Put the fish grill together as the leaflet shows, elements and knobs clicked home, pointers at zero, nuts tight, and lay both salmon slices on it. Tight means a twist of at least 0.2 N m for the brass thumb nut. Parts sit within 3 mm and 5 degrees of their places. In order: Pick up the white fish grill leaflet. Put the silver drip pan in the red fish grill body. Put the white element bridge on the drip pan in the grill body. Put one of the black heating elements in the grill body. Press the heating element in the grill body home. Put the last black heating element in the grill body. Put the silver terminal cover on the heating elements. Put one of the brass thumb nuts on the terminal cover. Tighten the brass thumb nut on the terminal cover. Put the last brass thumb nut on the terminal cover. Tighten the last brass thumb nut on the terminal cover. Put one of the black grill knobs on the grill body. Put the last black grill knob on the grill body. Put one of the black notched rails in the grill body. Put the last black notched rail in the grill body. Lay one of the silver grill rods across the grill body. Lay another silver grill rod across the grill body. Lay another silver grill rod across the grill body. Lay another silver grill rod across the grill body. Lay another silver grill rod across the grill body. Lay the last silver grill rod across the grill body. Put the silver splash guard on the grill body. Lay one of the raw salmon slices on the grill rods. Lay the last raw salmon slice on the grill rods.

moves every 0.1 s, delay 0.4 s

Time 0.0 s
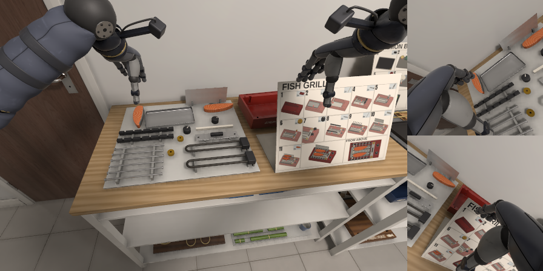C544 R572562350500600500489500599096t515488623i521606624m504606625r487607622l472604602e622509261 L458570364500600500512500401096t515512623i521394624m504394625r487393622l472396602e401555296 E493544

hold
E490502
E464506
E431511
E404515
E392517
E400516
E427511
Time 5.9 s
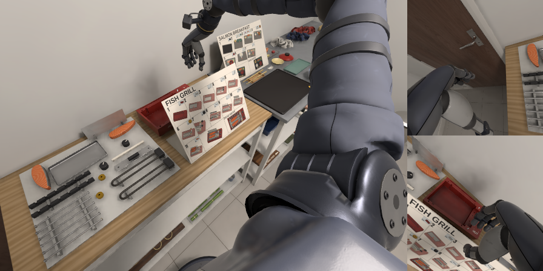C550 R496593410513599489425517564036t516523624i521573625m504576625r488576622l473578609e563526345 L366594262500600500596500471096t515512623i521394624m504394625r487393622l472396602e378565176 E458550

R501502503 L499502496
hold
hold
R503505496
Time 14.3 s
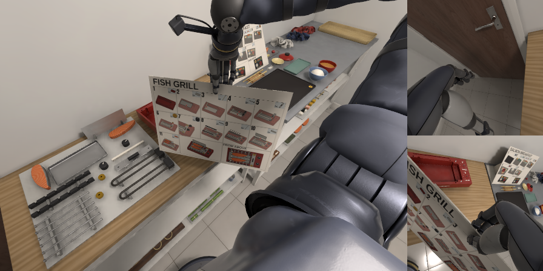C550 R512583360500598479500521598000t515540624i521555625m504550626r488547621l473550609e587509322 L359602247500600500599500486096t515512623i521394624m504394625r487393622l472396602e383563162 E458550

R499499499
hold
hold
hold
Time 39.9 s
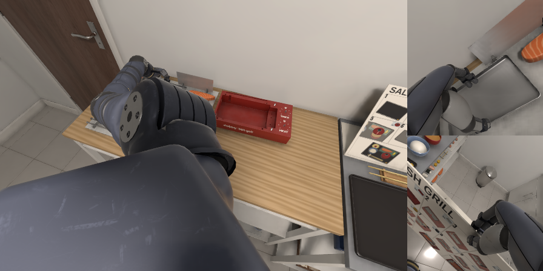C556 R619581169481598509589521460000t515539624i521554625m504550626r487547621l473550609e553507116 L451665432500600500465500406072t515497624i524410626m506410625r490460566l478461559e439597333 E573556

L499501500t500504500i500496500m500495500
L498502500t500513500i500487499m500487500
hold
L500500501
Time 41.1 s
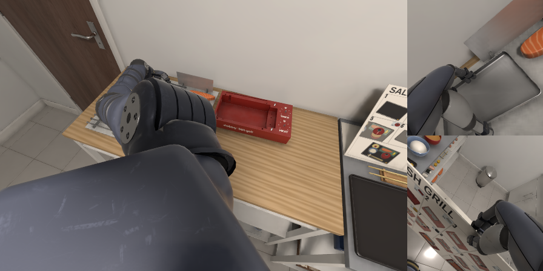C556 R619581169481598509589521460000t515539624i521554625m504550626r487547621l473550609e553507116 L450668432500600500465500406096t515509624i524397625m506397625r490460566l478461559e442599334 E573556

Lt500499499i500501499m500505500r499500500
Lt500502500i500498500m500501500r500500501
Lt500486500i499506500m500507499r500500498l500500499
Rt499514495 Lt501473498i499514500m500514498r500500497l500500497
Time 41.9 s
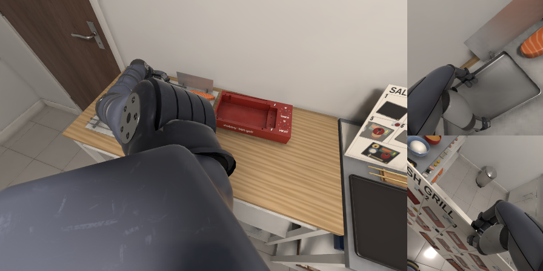C556 R619581169481598509589521460000t515539624i521554625m504550626r487547621l473550609e553507116 L450668432500600500465500406065t515491625i523412626m506412625r490460565l479461559e442599334 E573556

Lt500507499i500497500r500500501l500500501
hold
Lt500498500
hold
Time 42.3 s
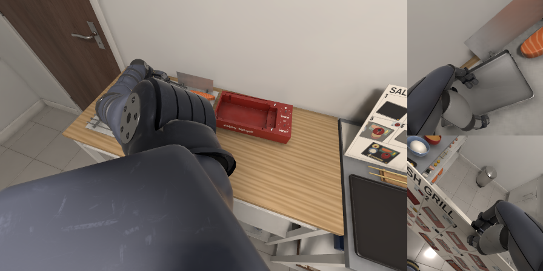C556 R619581169481598509589521460000t515539624i521554625m504550626r487547621l473550609e553507116 L450668432500600500465500406069t515495625i524411625m506411625r490460565l478461559e442599334 E573556

hold
hold
L500488500
L500475500
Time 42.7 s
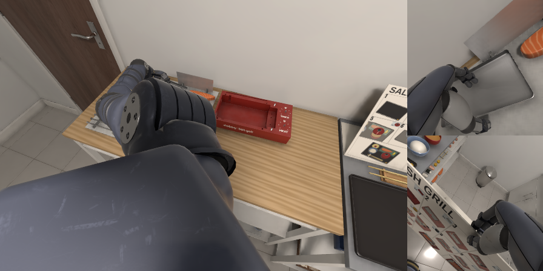C556 R619581169481598509589521460000t515539624i521554625m504550626r487547621l473550609e553507116 L450668432500600500465500406073t515498624i524410625m506410625r490460566l478461560e442599334 E573556

L499472499
L499476499
L500486500
hold
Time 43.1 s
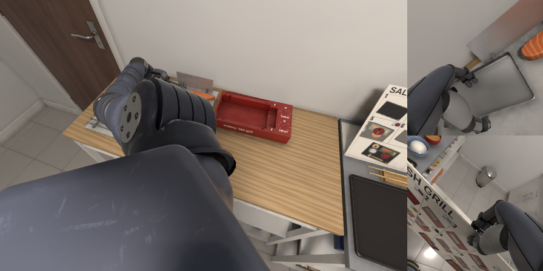C556 R619581169481598508589521460000t515539624i521554625m504550626r487547621l473550609e553507116 L450664432500600500465500406073t515497624i524410625m506409625r490460566l478461560e441598333 E573556

L500500501
hold
L500501500
L500504502500502500500
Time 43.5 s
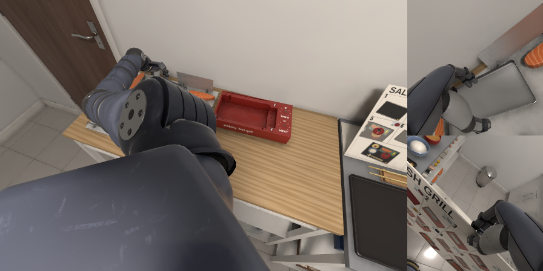C556 R619581169481598509589521460000t515539624i521554625m504550626r487547621l473550609e553507116 L450656432500600500465500406073t515497624i524410625m506409625r490460566l478461560e436594332 E573556

L501507504500506500500
L502510505500508500500
L502512506500508500500
L502514506500507500500
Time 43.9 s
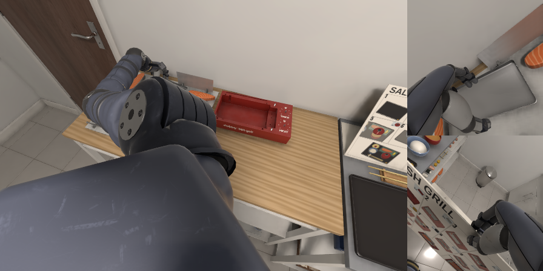C556 R619581169481598509589521460000t515539624i521554625m504550626r487547621l473550609e553507116 L450656432500600500465500406073t515497624i524410625m506409625r490460566l478461560e436594332 E573556

L501516503500505500500
L500516501500503500500
L500514500
L500508500
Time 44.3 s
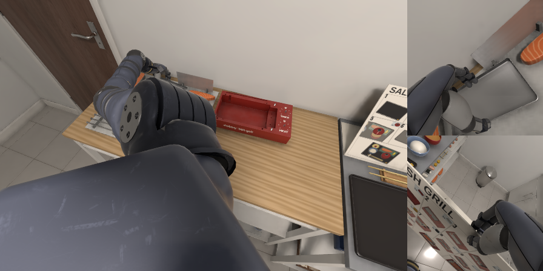C556 R619581169481598509589521460000t515539624i521554625m504550626r487547621l473550609e553507116 L451661434500600500454500411073t515497624i524410625m506409625r490460566l478461560e441595336 E573556

hold
hold
hold
hold
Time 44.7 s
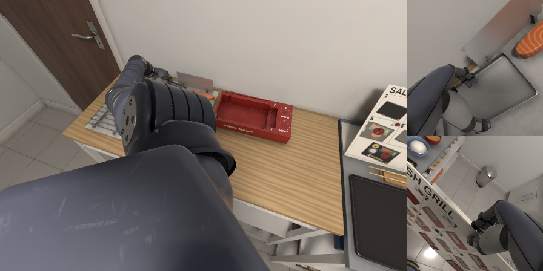C556 R619581169481598509589521460000t515539624i521554625m504550626r487547621l473550609e553507116 L452668435501600500451500413073t515497624i524410625m506409625r490460566l478461560e447597340 E573556

L499501501t500503500i500496500m500496500
L498502501t500512500i500488500m500488500
Li500491501m500488500
Lt500508499i500495500
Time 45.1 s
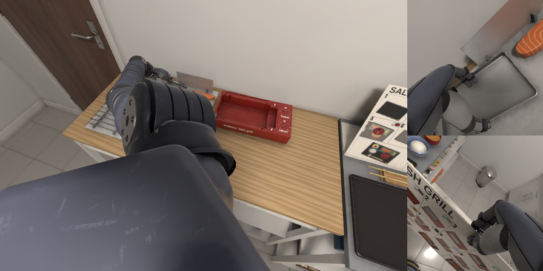C556 R619581169481598509589521460000t515539624i521554625m504550626r487547621l473550609e553507116 L452668435500600500451500413073t515497624i524410625m506409625r490460566l478461560e447597341 E573556

Li500498500
hold
hold
Lt500489501i500505500m500508500
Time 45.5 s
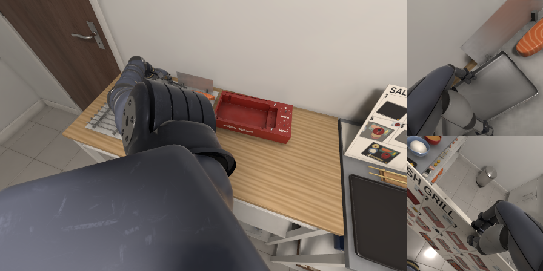C556 R619581169481598509589521460000t515539624i521554625m504550626r487547621l473550609e553507116 L451668435500600500451500413095t515508624i524398626m506398626r490460566l478461560e448597341 E573556

Lt500487501i500509500m500511500
Lt500494500m500511500
Lt500496500i500503498m500504500
Lt500495500i500494499m500502500l501500500
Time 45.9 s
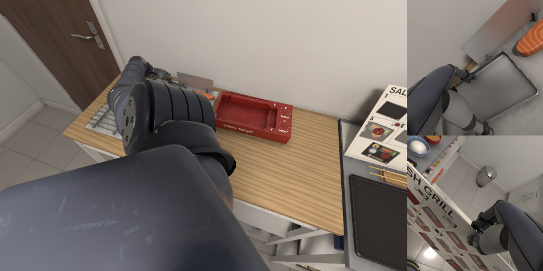C556 R619581169481598509589521460000t515539624i521554625m504550626r487547621l473550609e553507116 L451668435500600500451500413096t515509624i524399626m506397626r490460566l478461560e448597341 E573556

Lt500484500i500501500m500507499r500499498l501500498
Lt500497500i500501500m500502500r500499500l501500500
Lt500491500i500509500m500505500r500500498l500500499
Lt500508499i500502499m500497500r500500501l500500501
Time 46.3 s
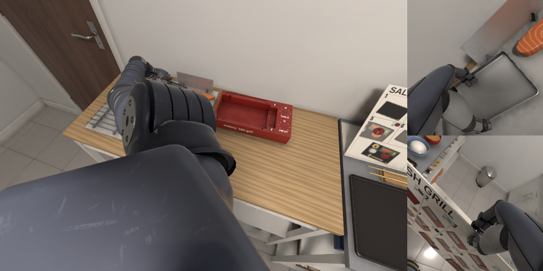C556 R619581169481598509589521460000t515539624i521554625m504550626r487547621l473550609e553507116 L451668435500600500451500413075t515497625i524407626m506408626r490460566l478461560e448597341 E573556

Lt500509500
Lt500511499i500498500
Lt500505500
Lt500499500
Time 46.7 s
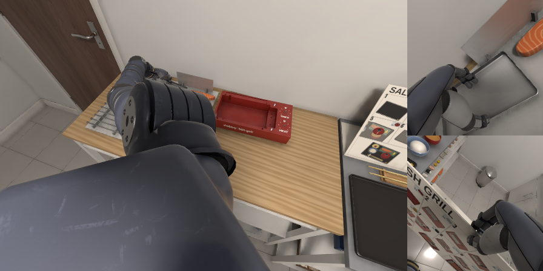C556 R619581169481598509589521460000t515539624i521554625m504550626r487547621l473550609e553507116 L451668435500600500451500413063t515490625i524412626m506413625r490460565l479461559e448597341 E573556

L500493500
L500481500
Rt498514495m501497499r501500500 L500474500
L499474500t500499500
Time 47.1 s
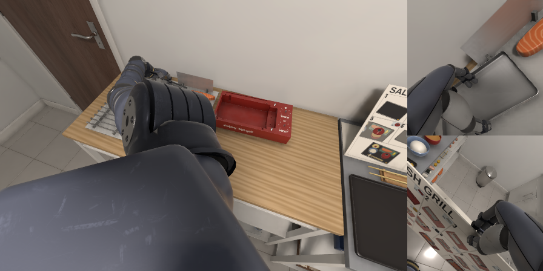C556 R619581169481598509589521460000t515539624i521554625m504550626r487547621l473550609e553507116 L451668435500600500451500413075t515500624i524410626m506410625r490460566l479461560e448597341 E573556

L500481500e489490497
L500491500
hold
hold
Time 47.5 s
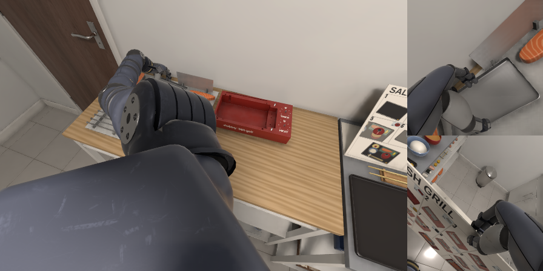C556 R619581169481598509589521460000t515539624i521554625m504550626r488547621l473550609e553507116 L451660435500600500451500413073t515497624i524410626m506410625r490460566l479461560e444595339 E573556

hold
L500507503
L500514507
L501519509
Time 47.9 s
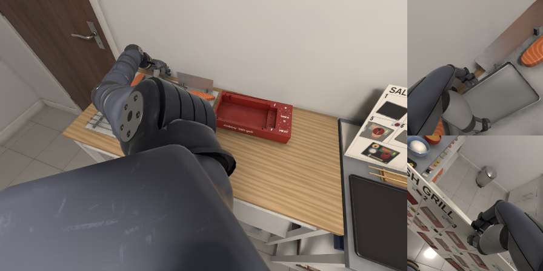C556 R619581169481598508589521460000t515539624i521554625m505551626r488548622l473550609e553507116 L451656435500600500451500413072t515497624i524410626m506410625r490460566l479461560e441592338 E573556

L501522509
L500519506
L499514502
L499507500501500501500
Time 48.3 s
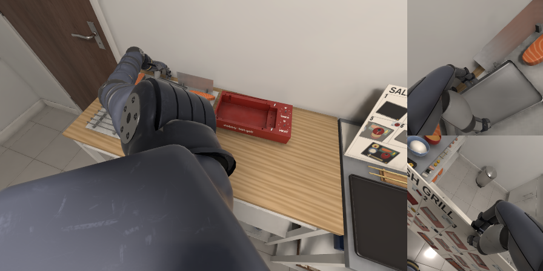C556 R619581169481598509589521460000t515539624i521554625m505551626r488548622l473550609e553507116 L451662438501600500451500413072t515497624i524410626m506410625r490460566l479461560e447593343 E573556

hold
hold
hold
L500501500
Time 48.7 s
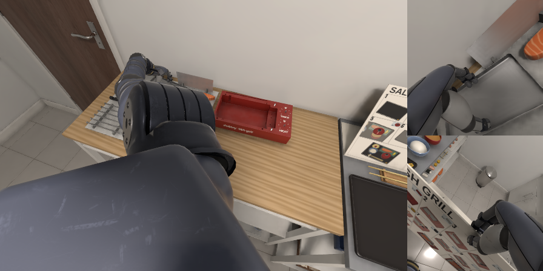C556 R619581169481598508589521460000t515539624i521554625m505551626r488548622l473550609e553507116 L451668439501600500451500413072t515497624i524410626m506410625r490460566l479461560e453594347 E573556

Le498496502
L500500500e496492503
Le495491503
Le495492503
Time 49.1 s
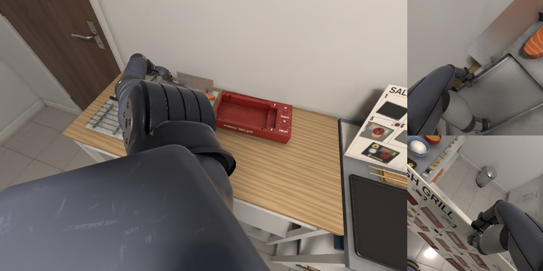C556 R619581169481598508589521460000t515539624i521554625m505551626r488548622l473550609e553507116 L451668439500600500451500413072t515497624i524410626m506410625r490460566l479461560e453594347 E573556

Le495492503
Le497491504
Rt500514495r500498499 Le498492504
Le498491504
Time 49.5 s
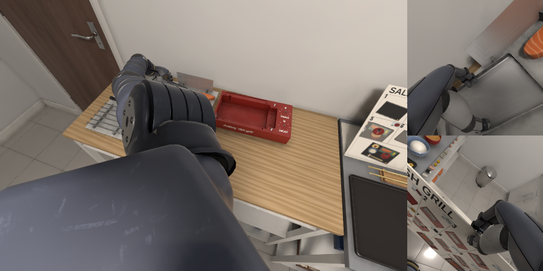C556 R619581169481598509589521460000t515539624i521554625m505551626r488548622l473550609e553507116 L451668439500600500451500413072t515497624i524410626m506410625r490460566l479461560e451591348 E573556

Le499491505
Ri500492497m500495498 L500501500
L500503500
L500506500
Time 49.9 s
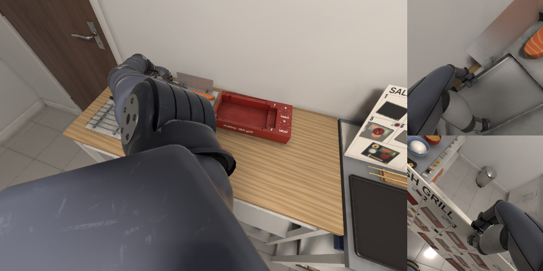C556 R619581169481598508589521460000t515539624i521554625m505551626r488548622l473550609e553507116 L451668439500600500451500413072t515497624i524410626m506410625r490460566l479461560e450588349 E573556

L500506500
L500506500
L499506499
L500500500
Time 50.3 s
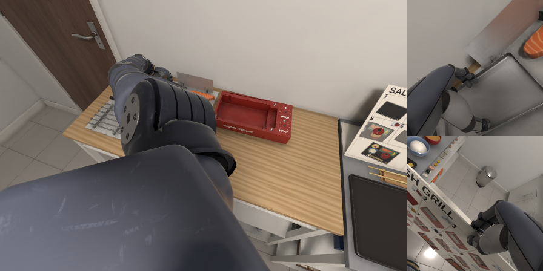C556 R619581169481598509589521460000t515539624i521553625m504550626r488547621l473550609e553507116 L451669439500600500451500413072t515497624i524410626m506410625r490460566l479461560e451586350 E573556

L499500500
hold
hold
hold
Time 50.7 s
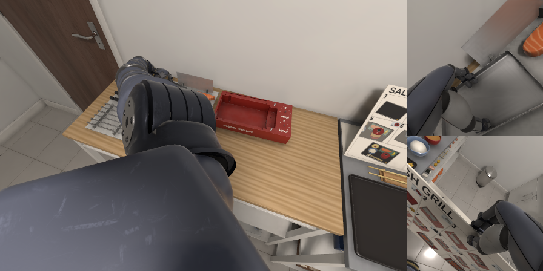C556 R619581169481598509589521460000t515539624i522553625m504550626r488548621l473550609e553507116 L451671439500600501451500413072t515496624i524410626m506410625r490460566l479461560e454588351 E573556

hold
L500500499t500501500i500499500m500499501
L499501499499500500500t500510500i500491500m501489501
Lt500514499i500488500m501483500
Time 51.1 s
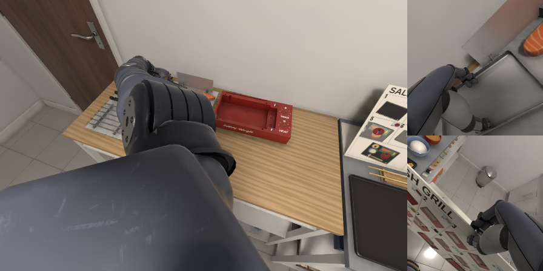C556 R619581169481598508589521460000t515539624i522553625m504550626r488547621l473550609e553507116 L451671439500600501451500413072t515496624i524410626m506410625r490460566l479461560e454588351 E573556

L499502499t500516498m501482499
Lt500517496i500493498m500483498
Lt500520495i500493498m500483498
Lt500522493i500492497m500482497
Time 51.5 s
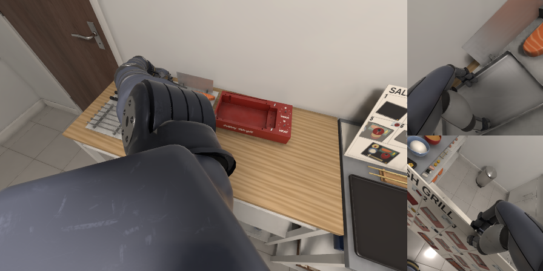C556 R619581169481598509589521460000t515539624i522553625m504550626r488547621l473550609e553507116 L451670439500600500451500413078t515498625i524404626m506406626r490460566l479461560e454588351 E573556

Lt500524493i500491497m500481496
Li500490497m500479496
Lt501524494i500489496m500478495
Li501489496m500477495
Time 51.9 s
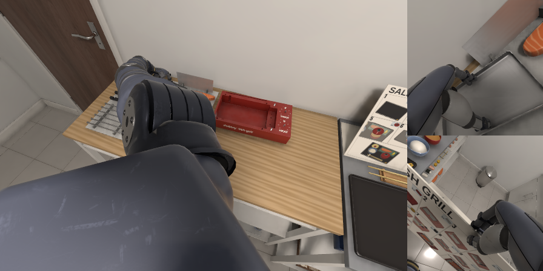C556 R619581169481598509589521460000t515539624i522553625m504550626r488547621l473550609e553507117 L451670439500600500451500413079t515497625i523402627m507403626r490460566l479461560e454588351 E573556

Li501488496m499476495
Lt502526494i501488496m499476495
Lt502527493i500487496m499475494
Lm499475494
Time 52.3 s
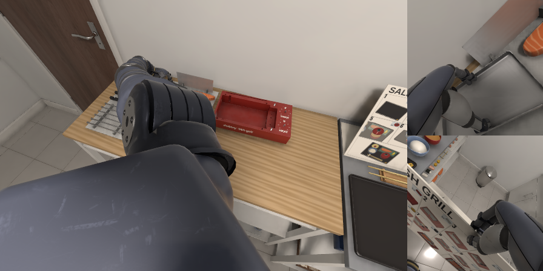C556 R619581169481598509589521460000t515539624i522553625m504550626r488547621l473550609e553507117 L451670439500600500451500413079t515496625i523401626m507402626r490460566l479461560e454588351 E573556

Lt502529492i501487495m499474494
Lt503530491i501487495m499474493
Lt503531491i501487495m499473493
L500501501t504533491i501486495
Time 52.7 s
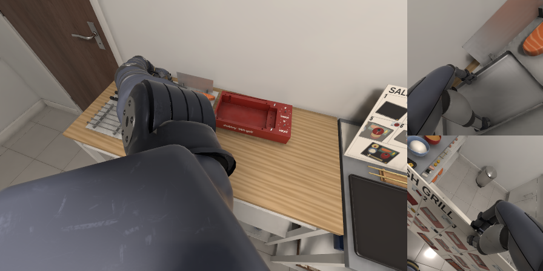C556 R619581169481598509589521460000t515539624i522553625m504550626r488547621l473550609e553507117 L451670439500600500451500413080t515495626i524400626m507401626r490460566l479461560e454588352 E573556

L500496501t502533491m499472492
L500489501t503535490
L500482500t503536488i500486494
L501474498t502537487m498472491
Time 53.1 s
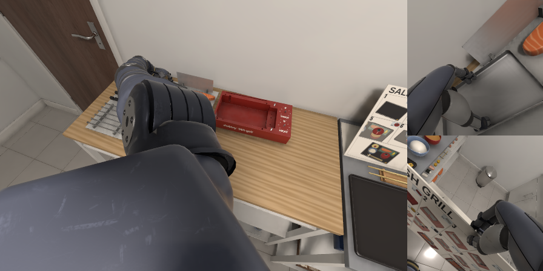C556 R619581169481598509589521460000t515539624i522553625m504550626r488547621l473550609e553507117 L451670439500600500451500413080t516494625i524399625m507400626r490460566l479461560e454588351 E573556

L504467494t501538486e470472491
L507466490t499540485e469475484
L513475481499499499500t494542483i500487495m499471490e469488477
L519485473t495543482i500488496m499470490e471502469
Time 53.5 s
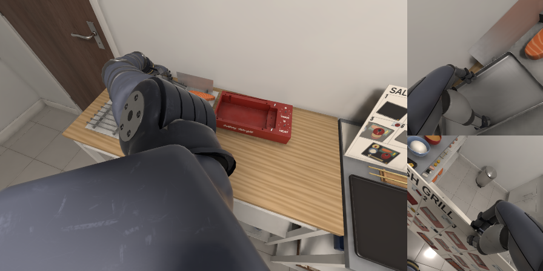C556 R619581169481598508589521460000t515539624i522553625m504550626r488547621l473550609e553507116 L451665439500600500451499413080t516494626i524398625m507399626r490460566l479461560e448583349 E573556

L526490470500498500500t502545480i501489496m499469490e476510469
L536493469501497500500t504544480i501490497e482511473
L544496469500497499500t505544481i501491498m500467490e490515479
L547498470499497499500t503543481i501492498m500466489e498526482
